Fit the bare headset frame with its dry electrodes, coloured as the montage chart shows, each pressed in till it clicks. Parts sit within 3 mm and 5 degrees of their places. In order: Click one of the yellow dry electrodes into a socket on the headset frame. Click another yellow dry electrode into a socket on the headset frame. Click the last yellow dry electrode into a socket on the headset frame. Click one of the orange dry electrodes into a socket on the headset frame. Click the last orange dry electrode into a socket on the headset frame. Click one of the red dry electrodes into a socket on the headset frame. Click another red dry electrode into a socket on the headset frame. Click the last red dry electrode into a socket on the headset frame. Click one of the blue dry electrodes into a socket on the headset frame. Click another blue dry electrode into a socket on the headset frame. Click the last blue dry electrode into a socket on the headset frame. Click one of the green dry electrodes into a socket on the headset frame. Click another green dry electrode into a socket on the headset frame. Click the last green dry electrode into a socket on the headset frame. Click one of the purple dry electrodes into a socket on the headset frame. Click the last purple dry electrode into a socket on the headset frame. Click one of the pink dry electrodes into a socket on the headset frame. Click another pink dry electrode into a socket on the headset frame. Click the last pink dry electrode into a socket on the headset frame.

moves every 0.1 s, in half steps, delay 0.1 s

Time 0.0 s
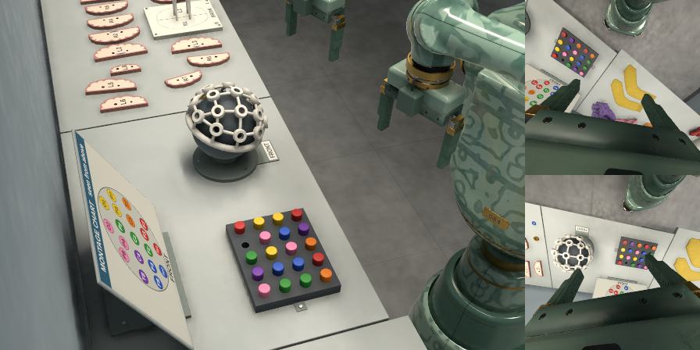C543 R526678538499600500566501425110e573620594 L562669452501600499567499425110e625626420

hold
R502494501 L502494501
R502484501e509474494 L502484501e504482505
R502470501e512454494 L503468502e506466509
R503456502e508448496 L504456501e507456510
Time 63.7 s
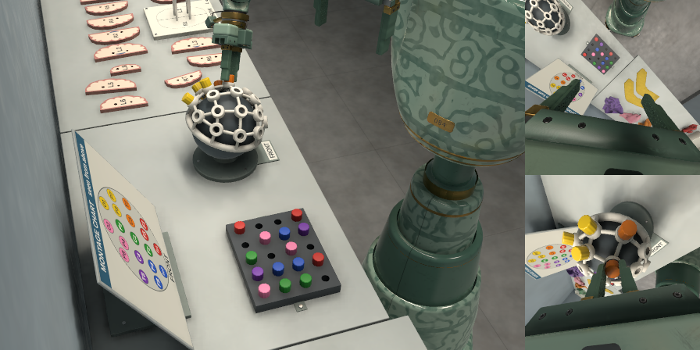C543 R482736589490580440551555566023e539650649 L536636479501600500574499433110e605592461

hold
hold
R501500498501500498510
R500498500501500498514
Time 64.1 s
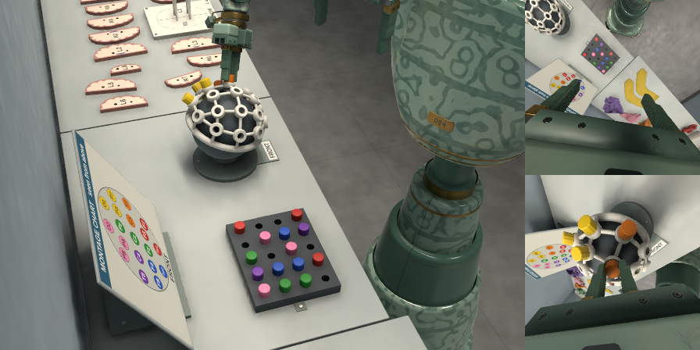C543 R482736589490580440551555566023e539650649 L537636480501600500574499433110e605592461

hold
R500496503
R504480515
R507460525
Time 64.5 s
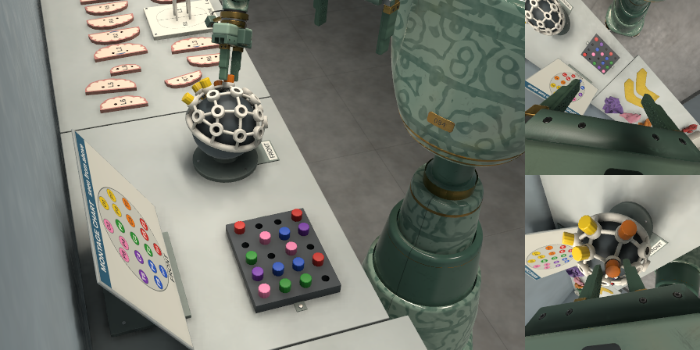C543 R482735589491580441552555566037e539650649 L536636480501600500574499433110e605592461

R514440515504496505500
R520428492509494509500
R522440466512492511500
R518460447513492512500
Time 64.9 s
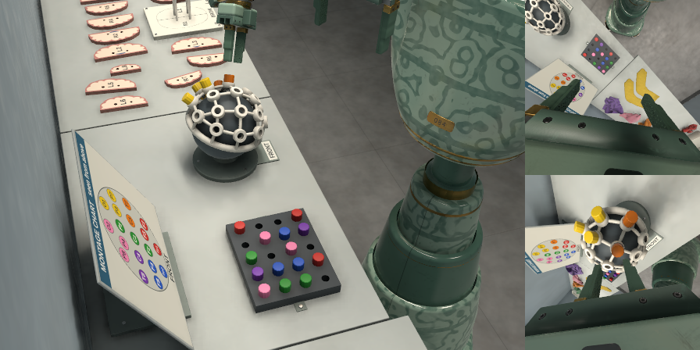C543 R485722591489582444547554570037e546642652 L537636480501600500574499433110e605592461

R515474444513490512500
R513482450513490512500
R512488452513490512500
R511490454512492511500
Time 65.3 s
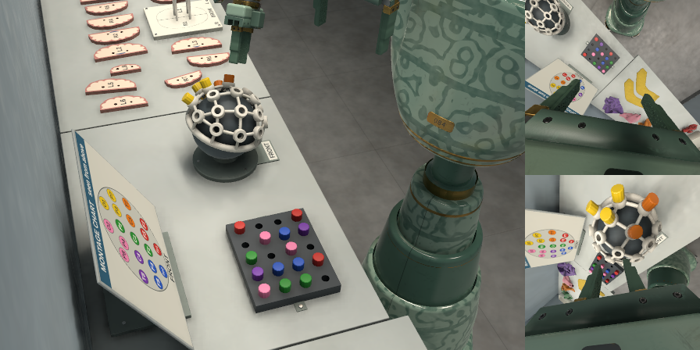C543 R488717579485587453537550578037e542634650 L536636480501600500574499433110e605592461

R511494454512492511500
R509498453512490511500
R506500450511490513500e463520483
R507504449512490514500
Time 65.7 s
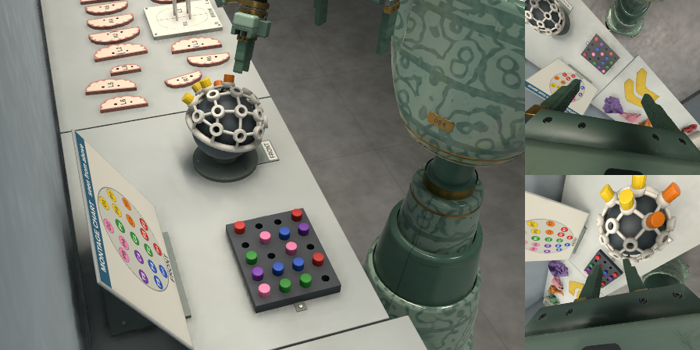C543 R490716569480589459528545585037e534632647 L537636480501600500574499433110e605592461

R509508443514488515500
R508516437514486515500
R506526430516482516500
R505538425519480518500
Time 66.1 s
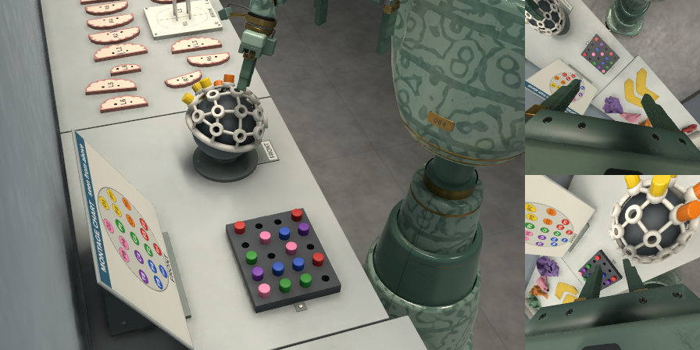C543 R491719555474590466514538591037e521637640 L537636480501600500574499433110e605592461

R501548422519480521500
R500556424519478521500
R500564424519474518500
R500568424519474518500
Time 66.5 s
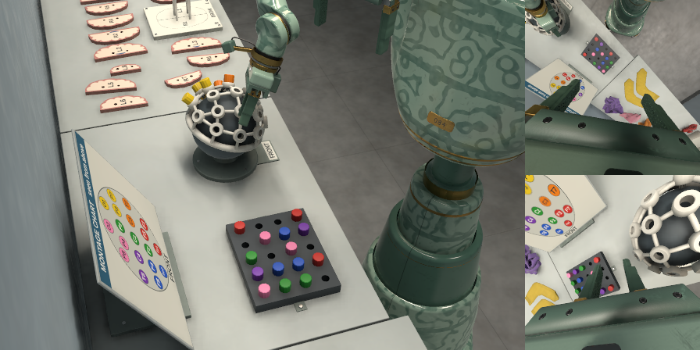C543 R491730538466590475494525597037e502646619 L536636480501600500574499433110e605592461

R500572424516472519500
R499574423516470519500e475548384
R499574423516470516500
R499574423514470515500
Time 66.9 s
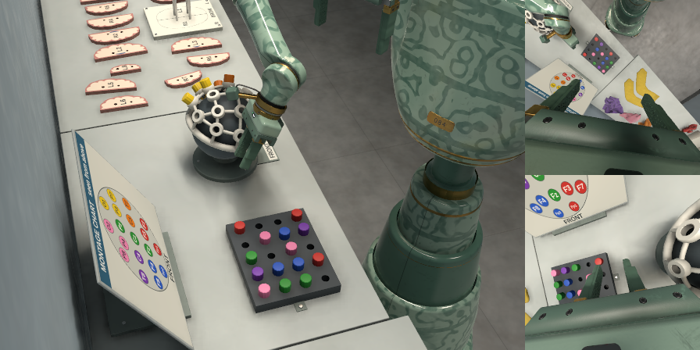C543 R491746521458588478471510595037e494657593 L536636480501600500574499433110e605592461

R499578426510476510500
R499576433507482507500
R499568457
R500556483502496501500
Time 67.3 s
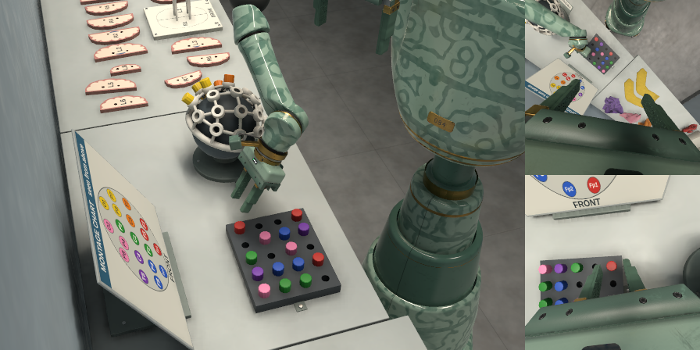C543 R490763505455587477455500589037e495668572 L536636479501600500574499433110e605592461

R501536496
R500518500
R499506502
hold
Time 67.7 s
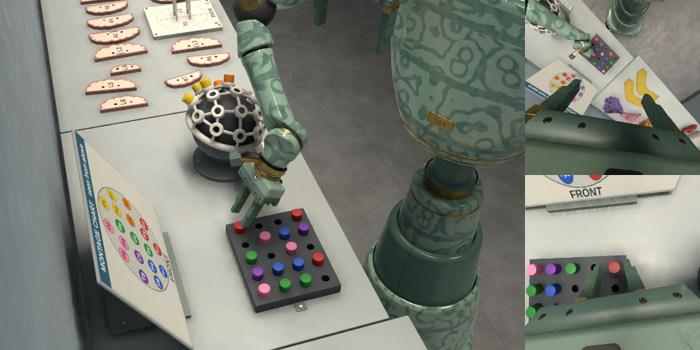C543 R490770504455587477454500589037e498673567 L536636480501600500574499433110e605592461

hold
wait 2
R499518502
R497536500
R500536500
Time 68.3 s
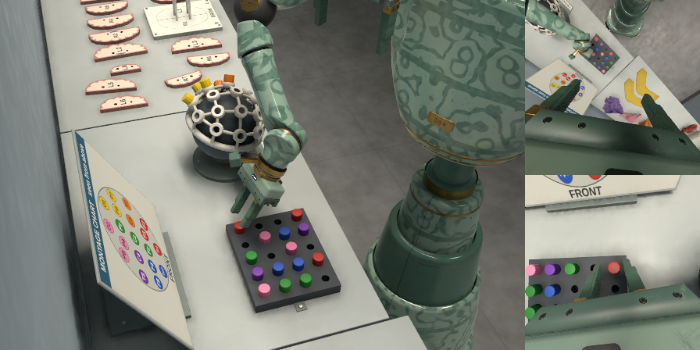C543 R490772504455587477455500589037e499674567 L537636480501600500574499433110e605592461

R501524498
R503512500
hold
hold
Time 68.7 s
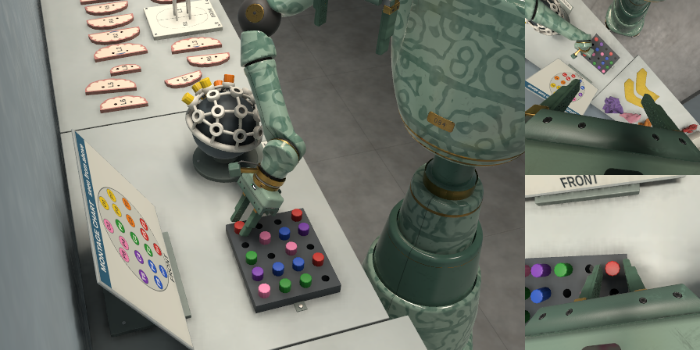C543 R490778504455587478455500589037e501678565 L536636479501600500574499433110e605592461

R499500502500500500475
hold
hold
hold
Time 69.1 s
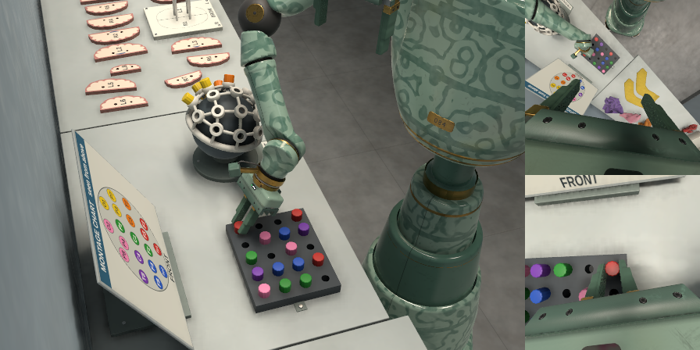C543 R490778504455587477455500589023e501678565 L536636480501600500574499433110e605592461

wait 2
R500476500
R502448501e481466513
R505424506497502500500e474454526
R513412517494504501500e474454540
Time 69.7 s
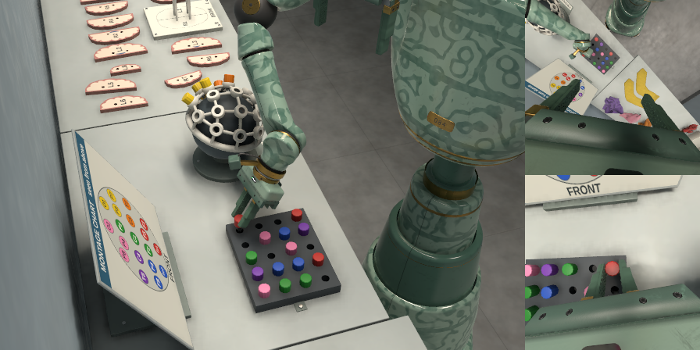C543 R490770504455586477455500589023e499674566 L536636480501600500574499433110e605592461

R528426540490508503500
R540450561487512505500
R544466569483516507500
R544470566477518508500
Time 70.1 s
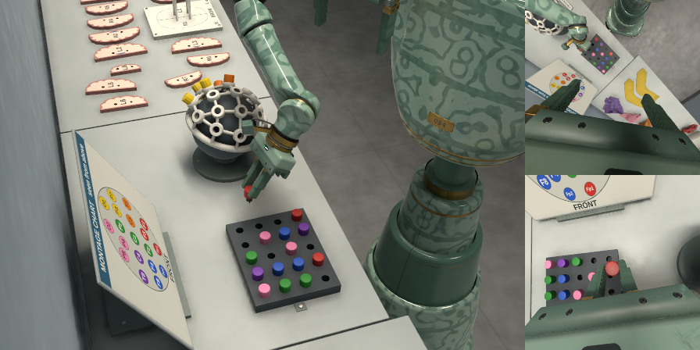C543 R496756514451583473461507592023e495668578 L536636480501600500574499433110e605592461

R543472563475520507500
R543474563475520507500
R545474564474520506500
R545472564472520505500
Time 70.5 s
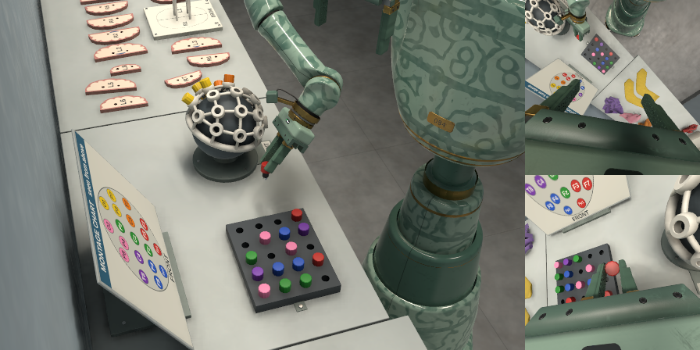C543 R506750528443575466473522594023e498670592 L536636480501600500574499433110e605592461

R546472567472520505500e521510550
R544472569472520505500e523510546
R542474569470520503500e526510550
R539476572470520501500e527506549
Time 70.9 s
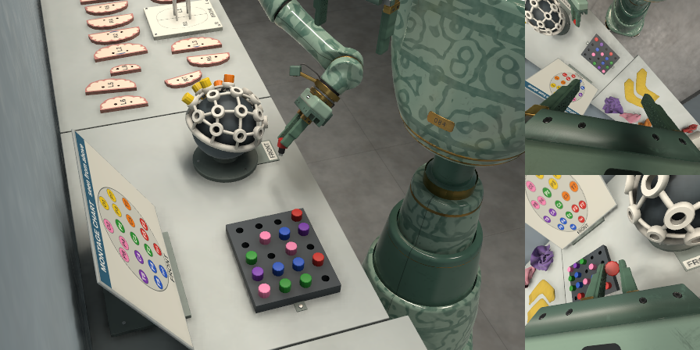C543 R515744542436566461486541590023e502672604 L536636480501600500574499433110e605592461

R534478576470518501500
R529482577470518501500
R520486576471516499500
R513490575474514499500
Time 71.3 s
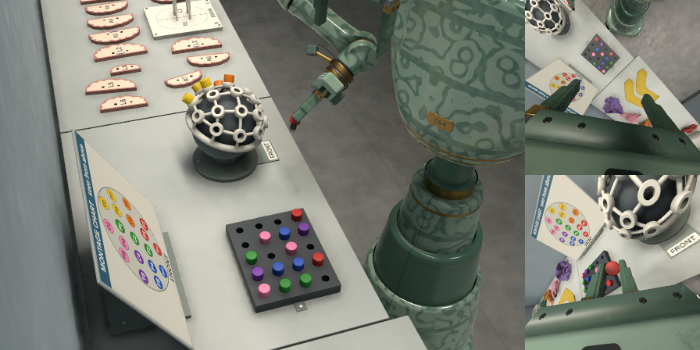C543 R522739558430556456498560580023e508672615 L537636480501600500574499433110e605592461

R507492573474514499500
R502496570475514497500
R497498566475512497500
R492500563477510498500
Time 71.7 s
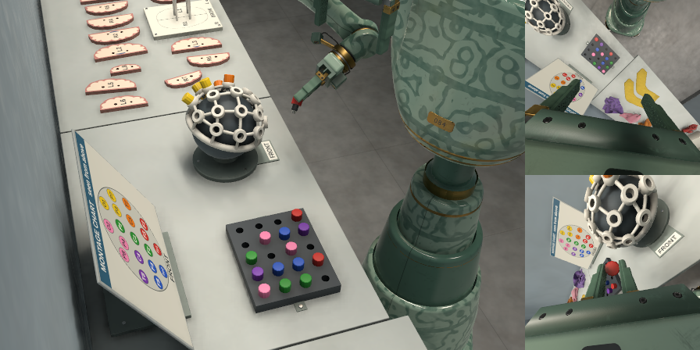C543 R523738574426548453506574567023e511668623 L537636480501600500574499433110e605592461

R487502562478510497500
R484502560478510497500
R481504558478510497500
R478506555476510495500
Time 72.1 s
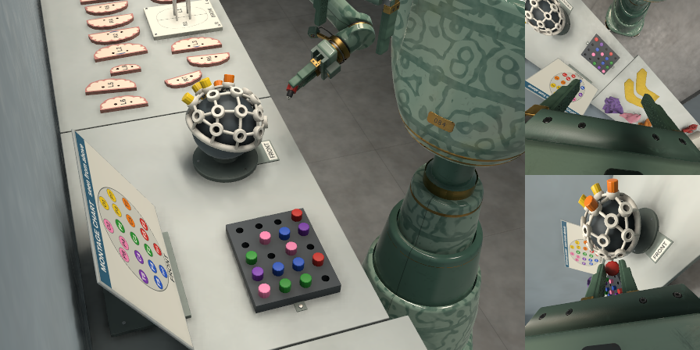C543 R520738587424542450512585552023e513664627 L536636480501600500574499433110e605592461

R474510553476508495500
R471510551478508497500
R468512548479508495500
R463514548477506494500e501506498
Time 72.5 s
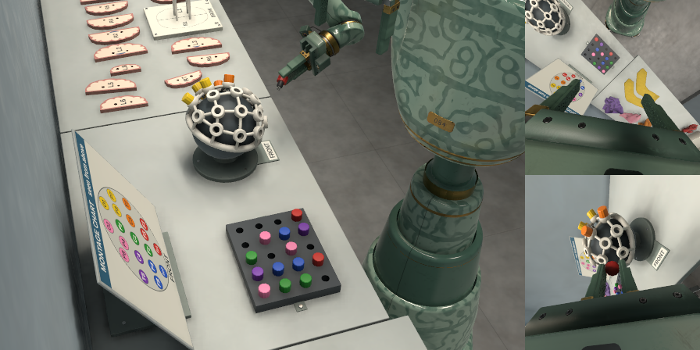C543 R514741599423535447517592536023e514663629 L536636480501600500574499433110e605592461

R458516549477506494500
R451520548479506495500
R438528542482504497500
R431532527485504497500
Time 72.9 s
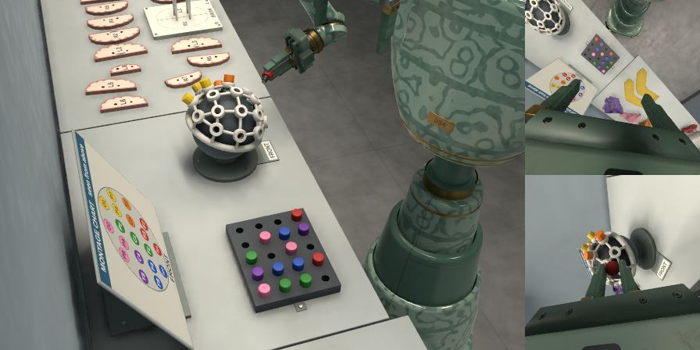C543 R504745609422529444522596519023e515664629 L536636480501600500574499433110e605592461

R446526496
R467516471497502498500
R484508471
R494504484
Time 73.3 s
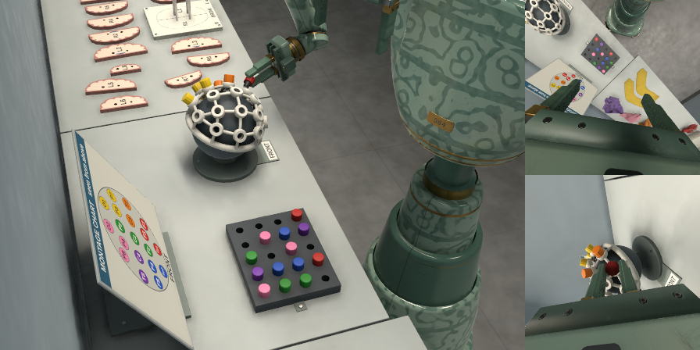C543 R494750607422527444524596513023e515667627 L536636480501600500574499433110e605592461

R499500494
hold
hold
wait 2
R500500490
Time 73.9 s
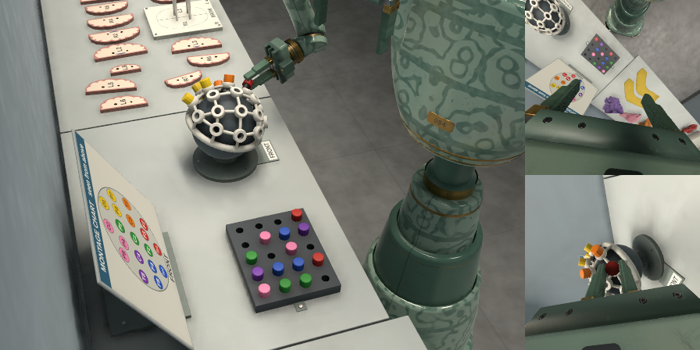C543 R493750606422527444524596513023e514667627 L536636480501600500574499433110e605592461

R500500480
R496502475
R490504473
R489506470
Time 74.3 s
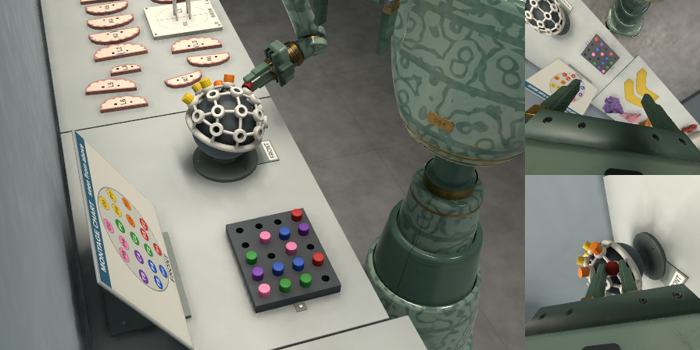C543 R493750603422527444524596513023e514667626 L536636480501600500574499433110e605592461

R489506470
R490506473
R490506476
R492506477
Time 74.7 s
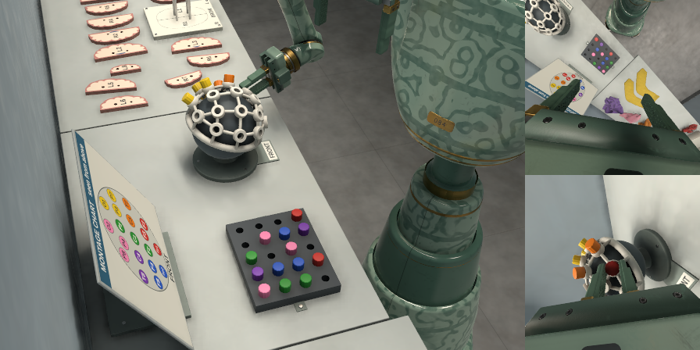C543 R491752598422527444523596514023e513667625 L537636480501600500574499433110e605592461

hold
R498502489
R501500498
R501500498
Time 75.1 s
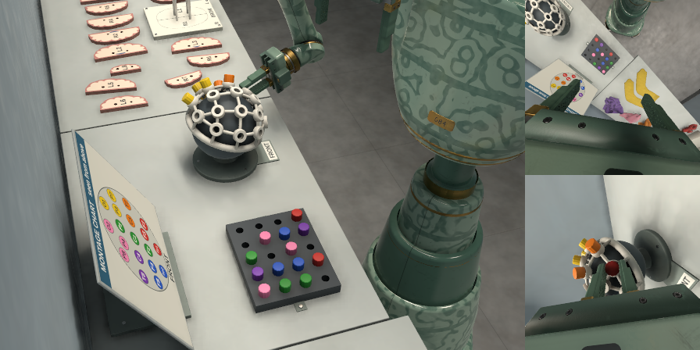C543 R491752598421527444523596514023e513667625 L537636480501600499574499433110e605592461

hold
R501500496
hold
R501500496500500500510
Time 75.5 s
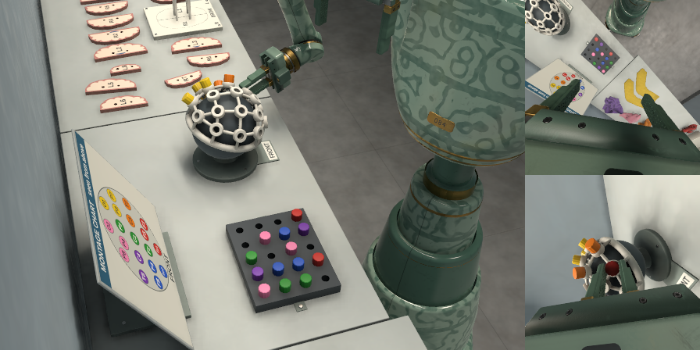C543 R491752598422527444523596514023e513667625 L537636480501600500574499433110e605592461

R501500498500500500507
R502498501500500500503
hold
R500500503
